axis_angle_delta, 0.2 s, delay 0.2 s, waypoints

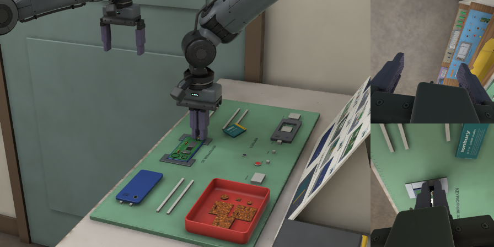R 216 -304 30, 1 0 -100, -1 -100 0, 9. L 463 17 126, 0 0 -100, 0 -100 0, 94. Base. Camera -965 -754 661, 83 34 -43, 37 -93 -2

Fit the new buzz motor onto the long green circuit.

right position: 0.0 0.0 -0.1; rotation: 0.10 0.20 0.97 0.2; gripper: 1.5
left position: 0.0 0.0 0.0
base: 0.0 0.0 0.0
